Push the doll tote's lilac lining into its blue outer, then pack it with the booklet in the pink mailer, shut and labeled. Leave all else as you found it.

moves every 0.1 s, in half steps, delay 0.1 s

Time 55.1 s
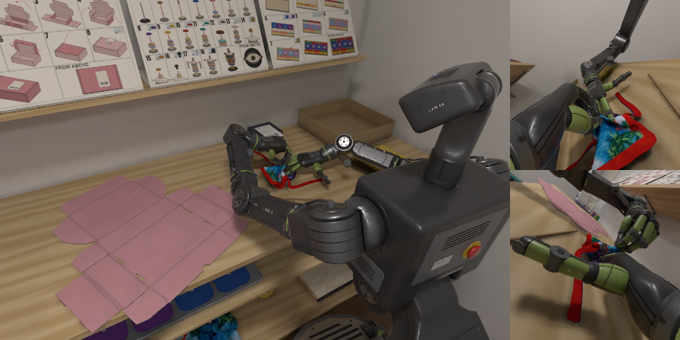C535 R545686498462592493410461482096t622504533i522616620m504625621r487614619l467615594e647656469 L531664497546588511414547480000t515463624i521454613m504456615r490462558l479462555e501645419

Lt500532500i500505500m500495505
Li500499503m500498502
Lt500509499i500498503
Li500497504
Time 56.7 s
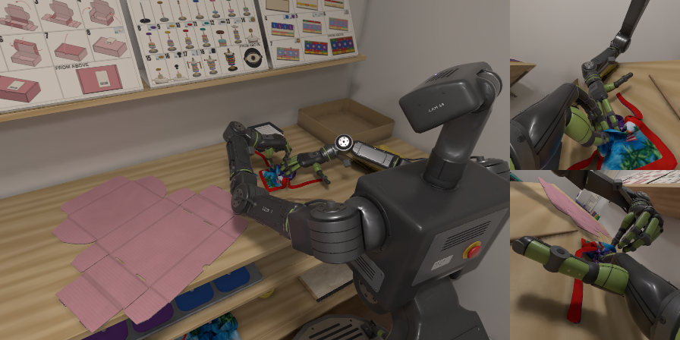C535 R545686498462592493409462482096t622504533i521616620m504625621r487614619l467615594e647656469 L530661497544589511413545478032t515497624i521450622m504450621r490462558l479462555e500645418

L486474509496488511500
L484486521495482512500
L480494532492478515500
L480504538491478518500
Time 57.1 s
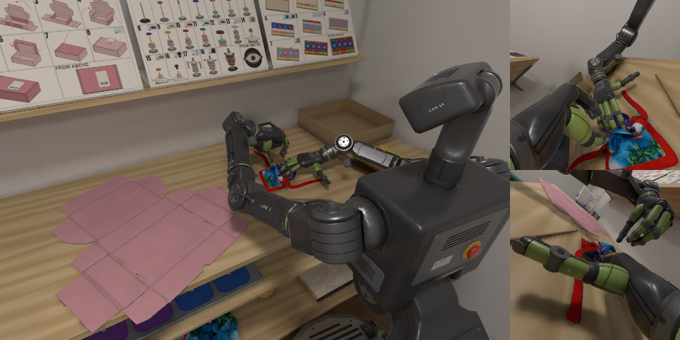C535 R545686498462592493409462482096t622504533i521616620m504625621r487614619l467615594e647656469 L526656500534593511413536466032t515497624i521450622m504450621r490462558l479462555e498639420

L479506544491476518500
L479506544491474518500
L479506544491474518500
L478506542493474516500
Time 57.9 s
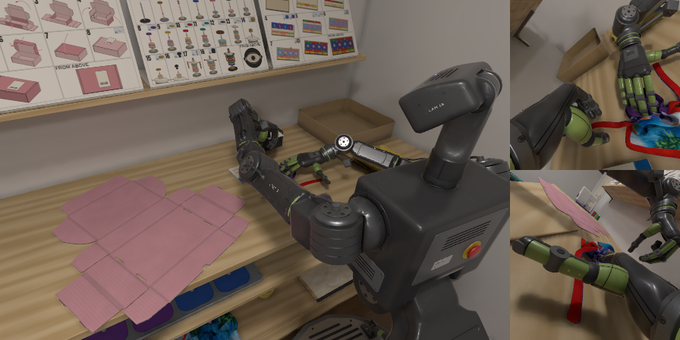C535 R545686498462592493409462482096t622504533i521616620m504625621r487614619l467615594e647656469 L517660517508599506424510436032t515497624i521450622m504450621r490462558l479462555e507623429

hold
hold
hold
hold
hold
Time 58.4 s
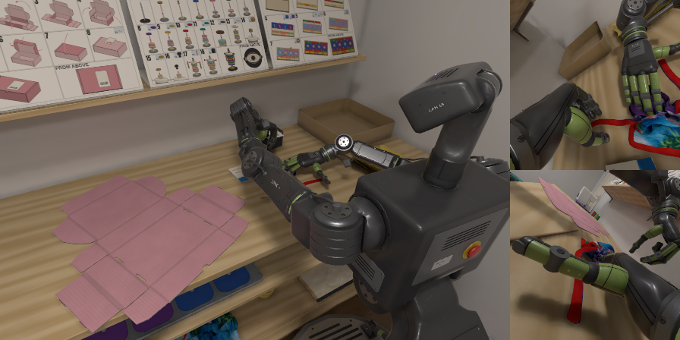C535 R545686498462592493409462482096t622504533i521616620m504625621r487614619l467615594e647656469 L516660518506600506425509434032t515497624i521450622m504450621r490462558l479462555e507623430

L502498496
hold
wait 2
Rt495492521l504493506
Rt495502526l504494505
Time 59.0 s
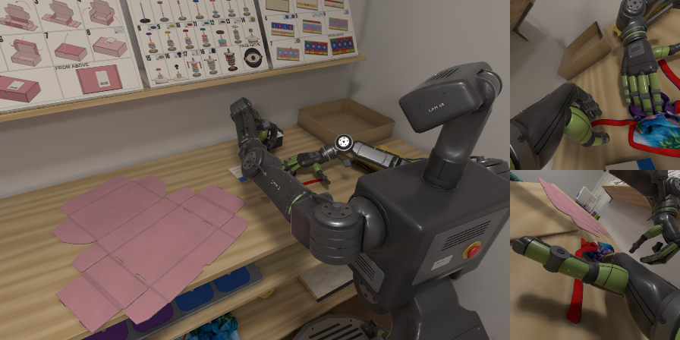C535 R545686498462592493409462482096t622504533i521616620m504625621r487614619l467615594e647656469 L516660518506600506425509434032t515497624i521450622m504450621r490462558l479462555e507623429

Rt495512524l503494505
Rt496519513l502493505
Rt496518508l502494504
Rt496514505
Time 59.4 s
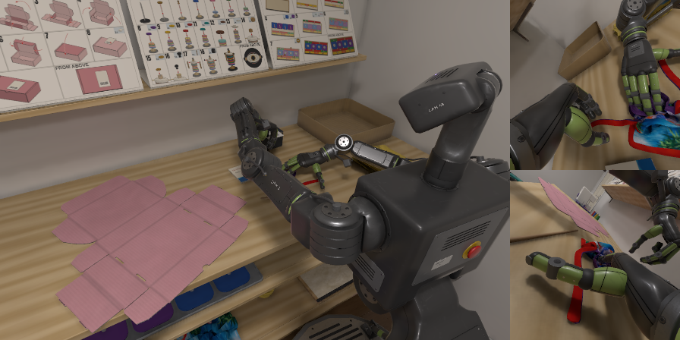C535 R545686498462592493409462482093t617512561i521616620m504625621r487614619l471607600e647656469 L516660518506600506425509434032t515497624i521450622m504450621r490462558l479462555e507623429

Rt497508503
Rt498504502
hold
hold
Rl501500500 Lt500485500i500490503m500490504
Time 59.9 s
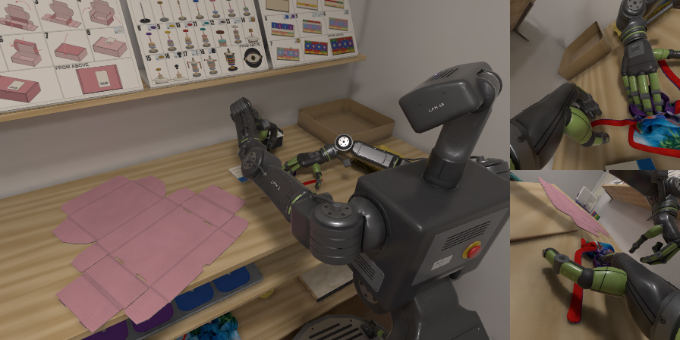C535 R545686498462592493409462482079t612526567i521616620m504625621r487614619l471602603e647656469 L516660518506600506425509434032t515497624i521450622m504450621r490462558l479462555e507623429

Lt500471500i500490501m500489502
Lt500468498i499489502m500489501
Lt502467494i500488502m500489501
Lt504469491i500486502m500487502
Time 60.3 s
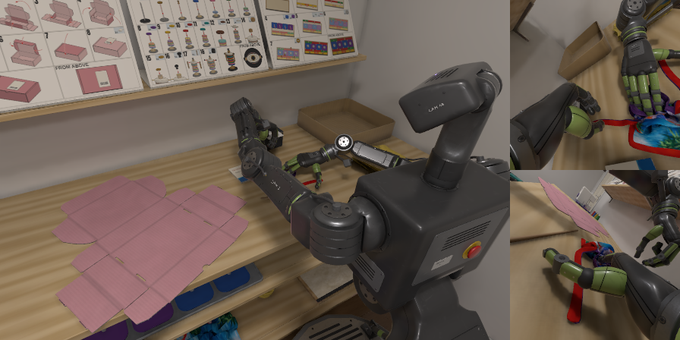C535 R545686498462592493409462482079t612526567i521616620m504625621r487614619l471602603e647656469 L516660518506600506425509434011t515462623i520436625m504436624r490462558l479462555e507623429

Lt504476492i500487501m500487502
Lt503486494i500488500m500487501
Li500487499m500487500
Li501490499m500490499
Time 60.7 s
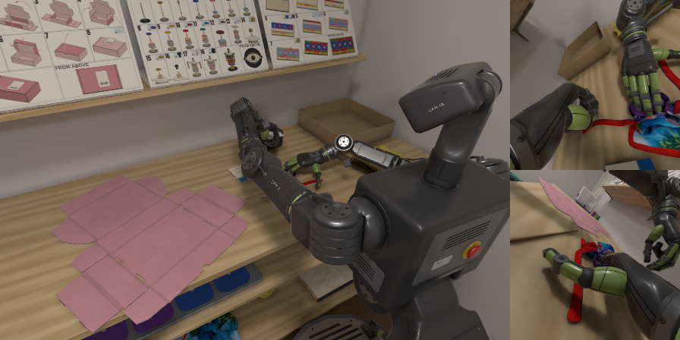C535 R545686498462592493409462482079t612526567i521616620m504625621r487614619l471602603e647656469 L516660518506600506425509434003t519439615i520422626m504421626r490462558l479462555e507623429

hold
hold
Li500499500m500499500
L499500496500498500500
L495510488498496501500
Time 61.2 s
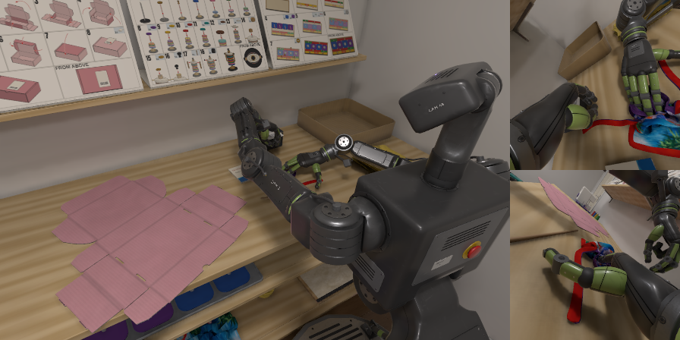C535 R545686498462592493409462482079t612526567i521616620m504625621r487614619l471602603e647656469 L516660518506600506425509434010t520438614i521414625m504413625r490462558l479462555e507623429

L489524478498492501500
L482542466498486501500e452560459
L478554458497482503500
L482552463497486503500
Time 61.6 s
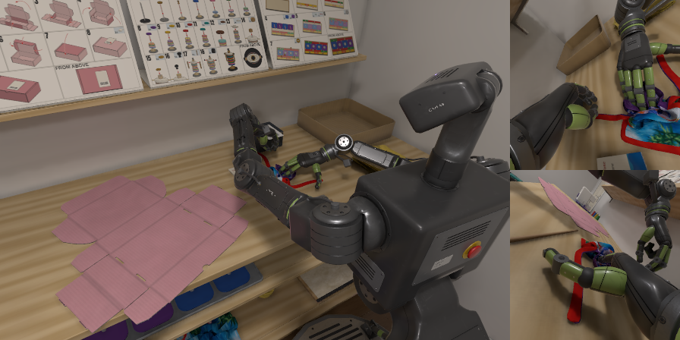C535 R545686498462592493409462482079t612526567i521616620m504625621r487614619l471602603e647656469 L514667513504600505431507428010t520438614i521413625m504413625r490462558l479462555e498636421

L491544476498492501500
L497536487500496500500
L499528496
L499518498
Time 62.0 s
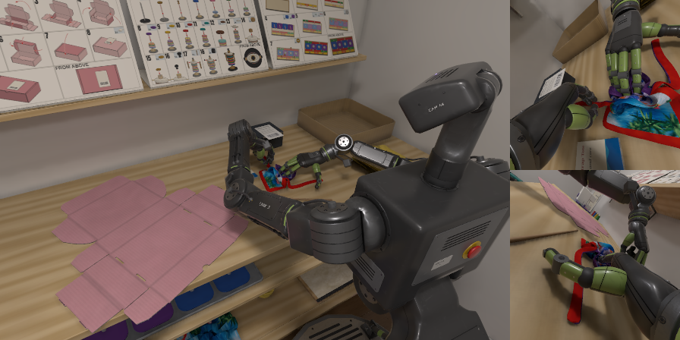C535 R545686498462592493409462482079t612526567i521616620m504625621r487614619l471602603e647656469 L512676509503600504435505424010t520438614i521413625m504413625r490462558l479462555e495642417

L500512500
hold
hold
L503508500
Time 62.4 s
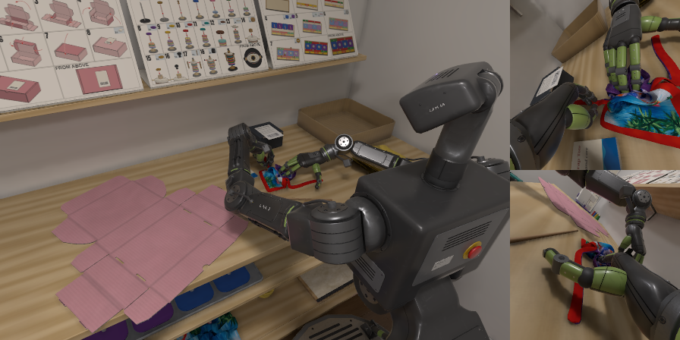C535 R545686498463592493409462482079t612526567i521616620m504625621r487614619l471602603e647656469 L512678509504600505435507424010t520438614i521413625m504414624r490462558l479462555e496643417

L508508504
L515506508
L522506510
L526508512
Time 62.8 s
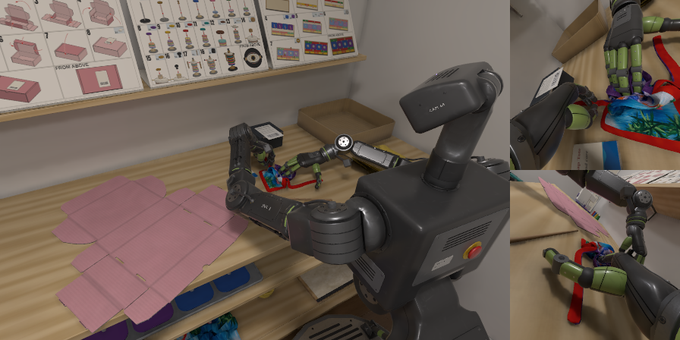C535 R545686498463592493409462482079t612526567i521616620m504625621r487614619l471602603e647656469 L513678510504600506435507424009t520438614i521413625m504415624r490462558l479462555e497642418

L527506514
L532506513496502501500
L530506511496504501500
L531506508498504501500
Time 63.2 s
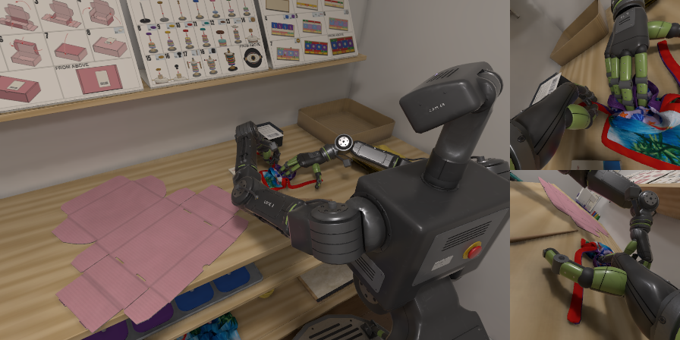C535 R545686498462592493409462482079t612526567i521616620m504625621r487614619l471602603e647656469 L519678513504600505435506425008t520438614i521413625m504416624r490462558l479462555e501641421

R500504497 L531508508498504501500
L533508509498506501500
L532506507
L531506508498504501500
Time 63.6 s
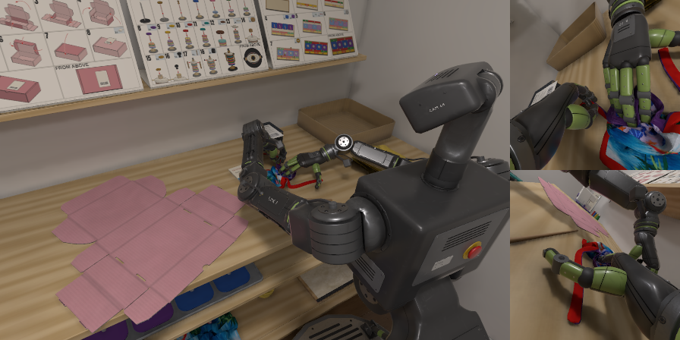C535 R545686498462592493409462482079t612526567i521616620m504625621r487614619l471602603e647656469 L526678516504600505432507427007t520438614i521413625m504418624r490462558l479462555e506640424

L528506508497506500500
L522506505
L515506503
L511506501
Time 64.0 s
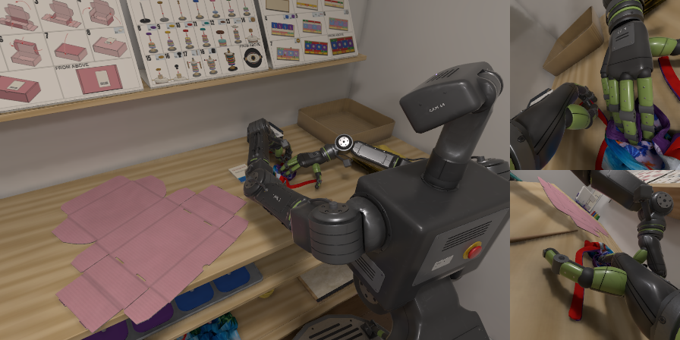C535 R545686498462592493409462482079t612526567i521616620m504625621r487614619l471602603e647656469 L530678518504600505430507429006t520438614i521413625m504421623r490462558l479462555e509638426

hold
hold
L503506497i499500500
Ri502509495m500511495r499508496l499506497 Li499499500
Ri502508495m500512494r498514493l497510494
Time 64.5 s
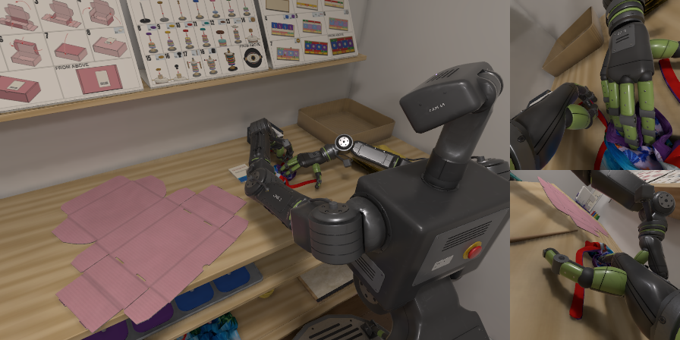C535 R545686498462592493409462482079t612526567i521616620m504625621r487614619l471602603e647656469 L531678518504600505430507429006t520438614i521413625m504421623r490462558l479462555e509638427

Ri502508495m500511494r499513493 Li500499500
Ri501505497r499507496l497506496 Li501500500
Rl498506495 Li502500500
Rm501502499
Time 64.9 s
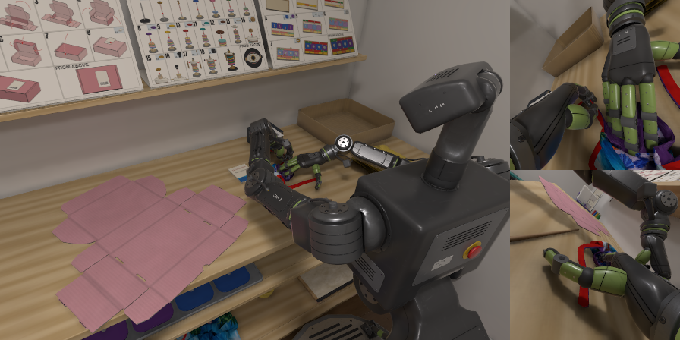C535 R545687498463593493409463482090t612526567i523624615m503638615r485628612l468611598e647656469 L531678518505600505430507429007t520438614i520413625m504419623r490462558l479462555e509639427

hold
Ri501500500 Li499500500
hold
hold
Re504490507
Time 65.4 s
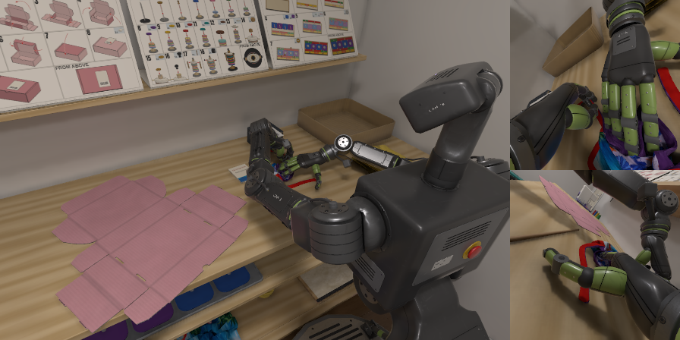C535 R545687498464593493409463482092t612526567i523627613m504639614r485628612l467615594e647656469 L531678518505600505430507429007t520438614i521413625m504418623r490462558l479462555e509639427

Re510474515
Re513466518
Re511464519
R500498497e508464519
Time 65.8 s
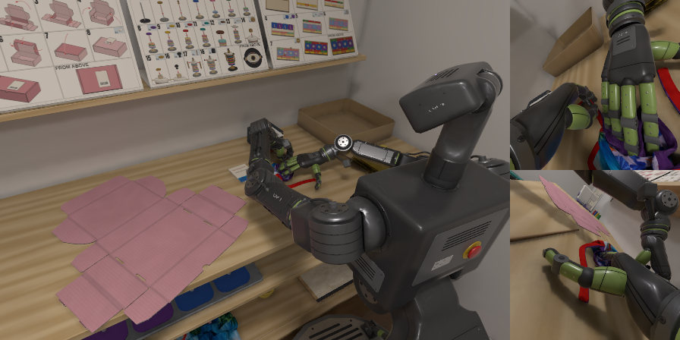C535 R545687498464593493409463482092t612526567i523627613m504639614r485628612l467615594e649649473 L531678518505600505430507429007t520438614i521413625m504418623r490462558l479462555e509639427

Re507464518
Re502474512
hold
hold
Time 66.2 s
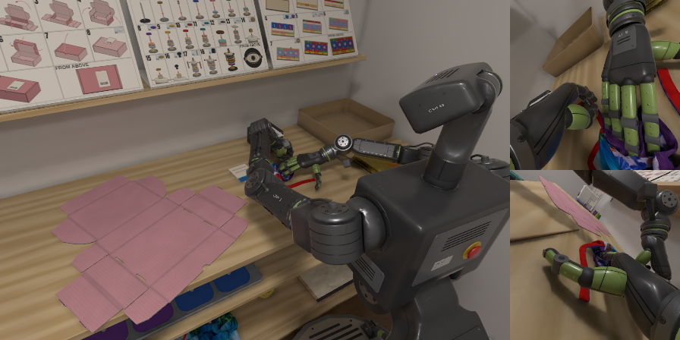C535 R545686498464593493409463482092t612526567i523627613m504639614r485628612l467615594e651644475 L531678518505600505430507429008t520438614i521413625m504418624r490462558l479462555e509639427

hold
R499500498
hold
R497502500500498503500
R496506501500498506500
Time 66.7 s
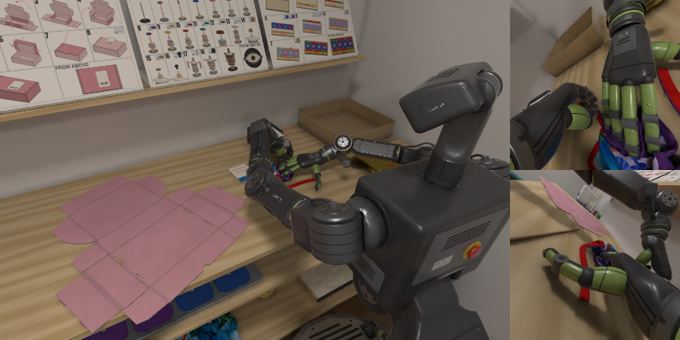C535 R545687498463593493409463482092t612526567i524627613m504639614r485628612l467615594e650645475 L531678518505600505430507429008t520438614i521413625m504418624r490462558l479462555e509639427

R496510501498498507500
R494512500498496507500
R494512500499496508500
R496510498500498506500
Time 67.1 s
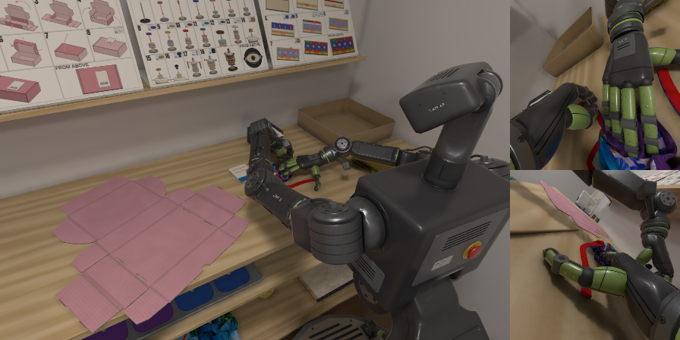C535 R544689498459591491411458480092t612526567i524627613m504639614r485629611l467616594e649648474 L531678518504600505430507429008t520438614i521413625m504418624r490462558l479462555e509639427

R497508500500498503500
Rt500500499
Rt501501498
Rt501502497
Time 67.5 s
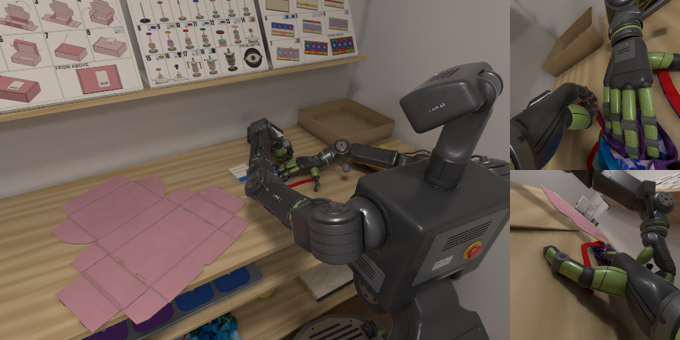C535 R543690498456589490413454479091t613528564i524628612m504639614r485629611l467616594e648650473 L531678518504600505430507429008t520438614i521413625m504418624r490462558l479462555e509639427

Rt502502495
Rt502503493
Rt497518496
Rt490531504
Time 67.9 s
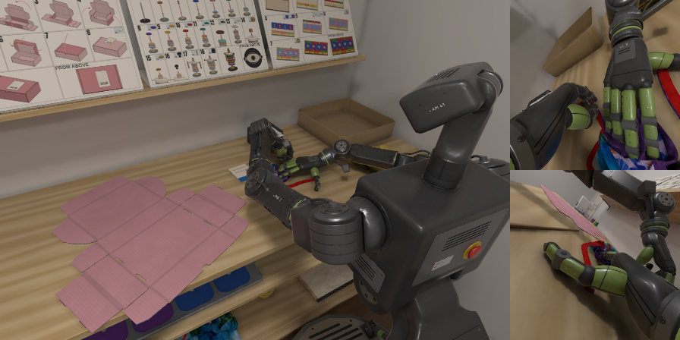C535 R543690498455589490414454479088t615531558i524628612m504639614r485629611l467616593e648650472 L531678518505600505430507429008t520438614i521413625m504418624r490462558l479462555e509639427

Rt484533507
Rt480530508
hold
Rt491510503
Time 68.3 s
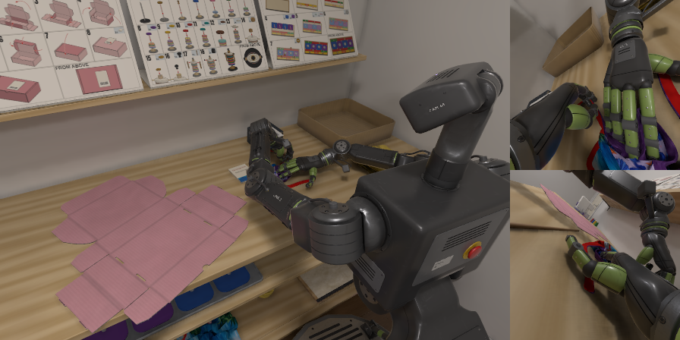C535 R543690498455589490414454479053t600566564i524628612m504639614r485629611l467616593e648650472 L531678518505600505430507429008t520438614i521413625m504418624r490462558l479462555e509639427

Rt496503502
hold
Rt499499502
hold
Rt500499502
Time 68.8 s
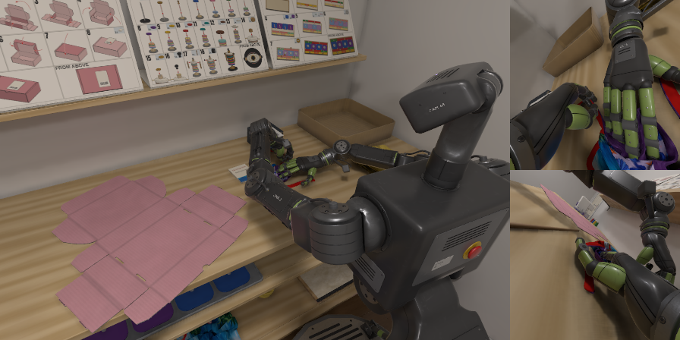C535 R543690498455589490414454479044t591575569i524628612m504639614r485629611l467616593e648650472 L531678518505600505430507429008t520438614i521413625m504418624r490462558l479462555e509639427

Rt500499502
Rt501498502
Rt501498502 L500500497
R499504498t501498502 L500490497
Rt501498502 L500472494498502501500
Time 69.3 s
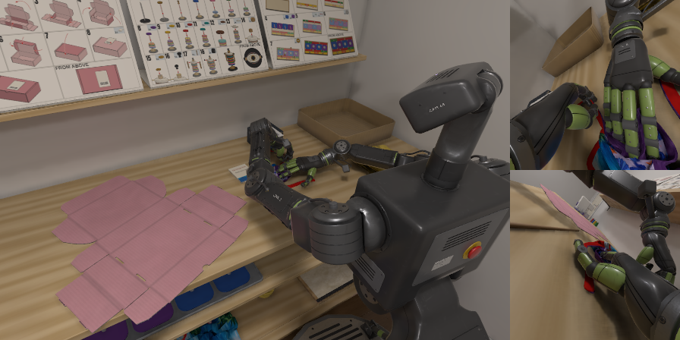C535 R543690498455589490414454479047t592572572i524629612m504639614r485629611l467616593e648650472 L531678518504600504430506429009t520438614i521413625m504415625r490462558l479462555e509638427

R500504497 L498454491500504500500
Rt500498502 L487440482502506499500
R500504497 L478432471502510499500
Rt499499502 L474436457502516499500
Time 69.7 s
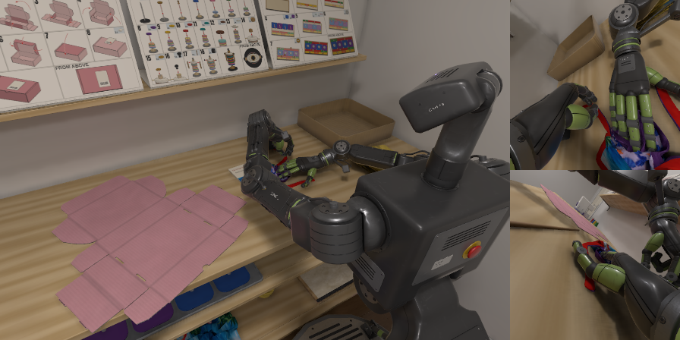C535 R543690498455589490414454479049t592570574i524629611m504640614r485629611l467616593e648650472 L530668516505600505428507431010t520438614i521413625m504413625r490462558l479462555e507636426

Rt498500502 L478446443502520496500
L486466428500524497500e451510463
Rt498500502 L494484416499526498500e454524458
Rt498500502 L502500409499528498500e463534456
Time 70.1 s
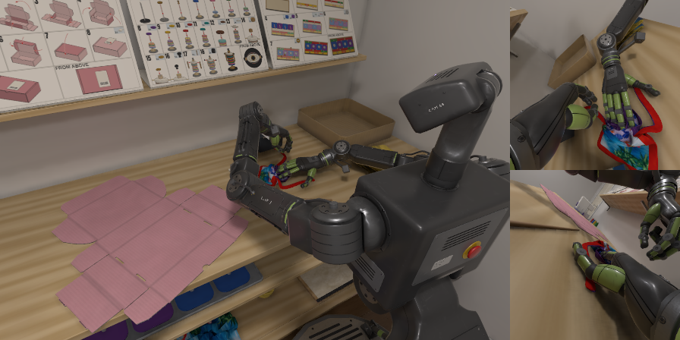C535 R543690498455589490414454479049t590570576i524629611m504640614r485629611l467616593e648651472 L526658500507600505417509446010t520438614i521413625m504413625r490462558l479462555e495638418

R500502497500500497500 L508512410500528500500
Rt498500501 L508526423498524501500
Rt499500501 L508538435496518501500
L506538458497512500500
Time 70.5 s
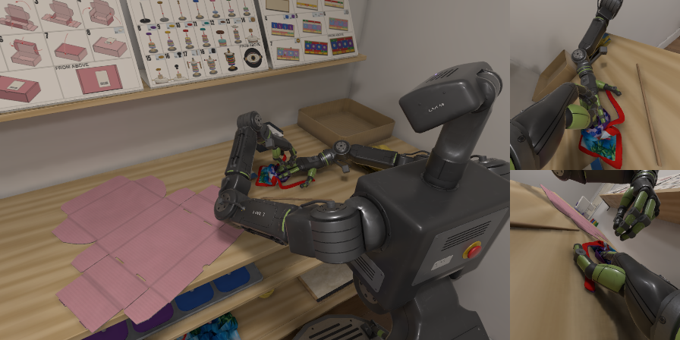C535 R543690498455589490414454480049t587571578i524629611m504640614r485629611l467616593e648650472 L527663483507600504408508461010t520438614i521413625m504413625r490462558l479462555e489646408

Rt500500499 L505530475498506501500
Rt500502497 L504516489
Rt501503495 L502504496
Rt500503495
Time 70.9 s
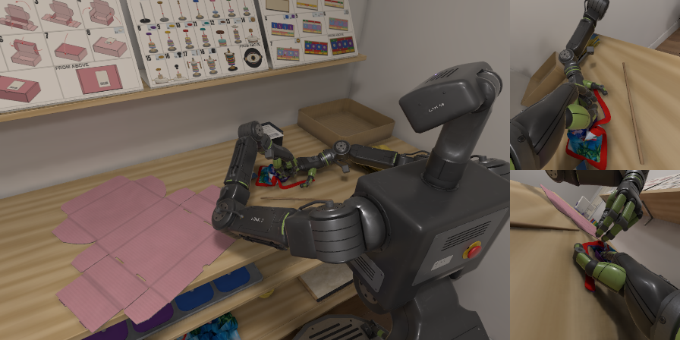C535 R543690498455589490414454480048t588572576i524629611m504640614r485629611l467616593e648650472 L528668480506600503407507463010t520438614i521413625m504413625r490462558l479462555e488649406

Rt501502495
Rt501501496
Rt501501497
L500498500
Rt501500500
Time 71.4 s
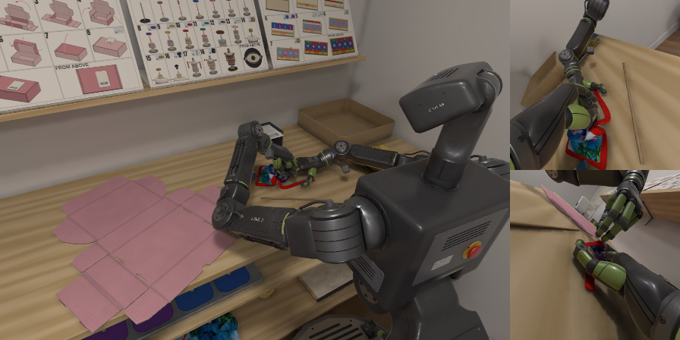C535 R543690498455589490414454479045t589574570i524629611m504640614r485629611l467616593e648650472 L528667480506600503407507463010t520438614i521413625m504413625r490462558l479462555e488649406

Rt501499501
Rt501498501
Rt502498501
Rt501498501
Rt501499501 Lt495522511i500515500m500513500
Rt501499501 Lt497530510
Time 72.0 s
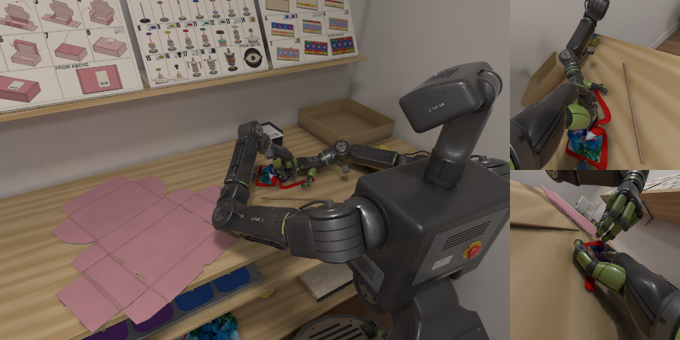C535 R543690498455589490414454479047t591572571i524629611m504640614r485629611l467616593e648650472 L528667480506600503407507463010t520438614i521413625m504413625r490462558l479462555e488649406

Rt500499501 Lt498527507i500512500m500512500
Rt500499501 Lt499523502m500506500
Rt500499501 Lt498516501m500503500
Rt500500501
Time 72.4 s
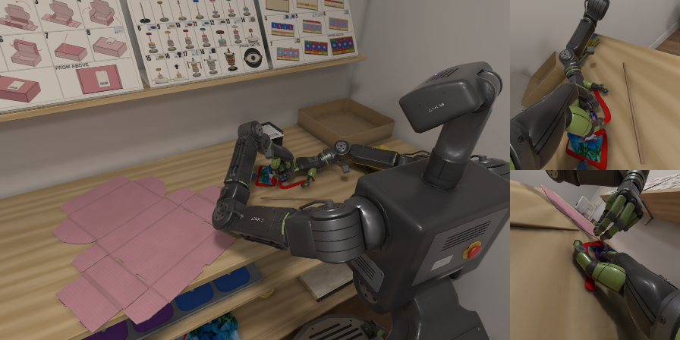C535 R543690498455589490414454479048t591571572i524629611m504640614r485629611l467616593e648650472 L528667480506600503407507463030t516473624i521428626m504428625r490462558l479462555e488649406

Rt500500501
Rt500500501
Rt500500501
Rt500499501
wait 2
Rt500498501
Rt511486496
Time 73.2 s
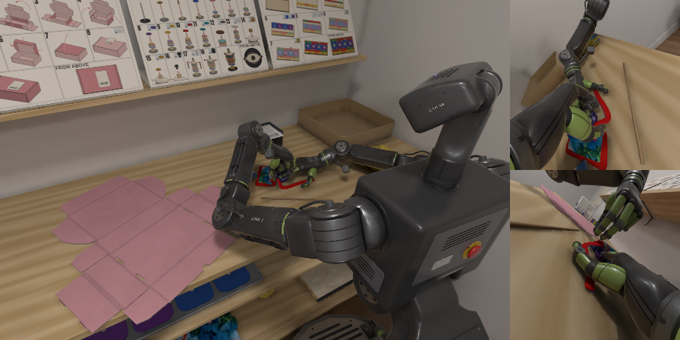C535 R543690498455589490414454479050t591570574i524629611m504640614r485629611l467616593e648650472 L528667480506600503407507463036t515480625i521429626m504429625r490462558l479462555e488649406

Rt512486495
Rt516481493
Rt518468487
Rt517465483
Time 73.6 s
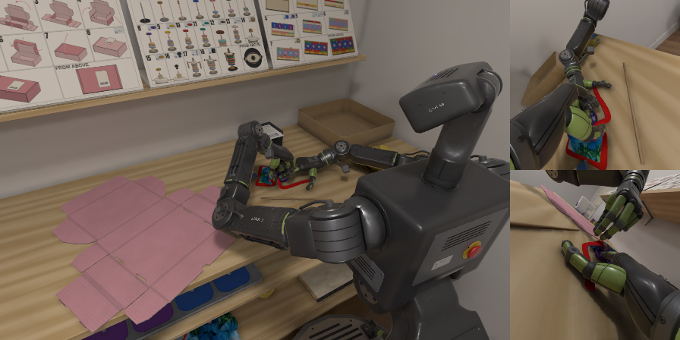C535 R543690498455589490414454479074t611545566i524629611m504640614r485629611l467616593e648650472 L528667480506600503407507463036t515480625i521429626m504429625r490462558l479462555e488649406

Rt511464478
Rt505468473
Rt502480478
Rt500490487
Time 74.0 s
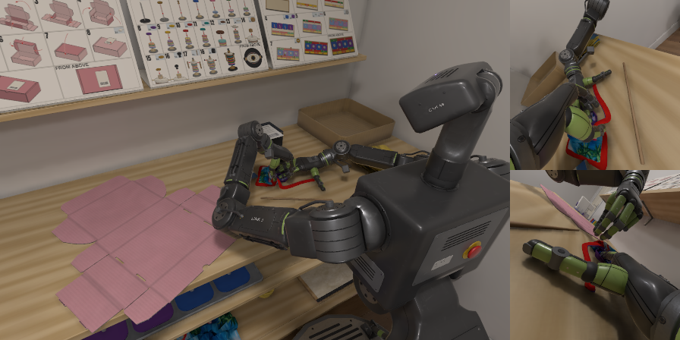C535 R543690498455589490414454479096t623507540i524629611m504640614r485629611l467616593e648650472 L528667480506600503407507463036t515480625i521429626m504429625r490462558l479462555e488649406

hold
hold
Lt506500500i500504500m499509502
Lm500517493
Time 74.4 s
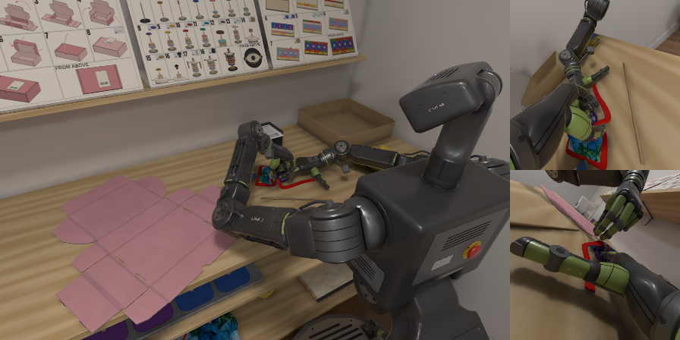C535 R543690498455589490414454479096t622502532i524629611m504640614r485629611l467616593e648650472 L528667480506600503407507463035t516480625i521429626m504431626r490462558l479462555e488649406

Lm501517493
Lm501516492
Lm501514490
Lm501514489
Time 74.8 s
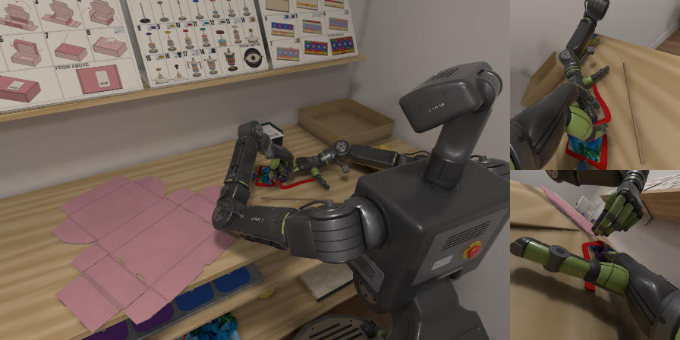C535 R543690498455589490414454479096t622502532i524629611m504640614r485629611l467616593e648650472 L528667480506600503407507463023t520480625i521432626m505451618r490462558l479462555e488649406

Lm501513488
Lm500511488
Lm500510487
Lm500507489
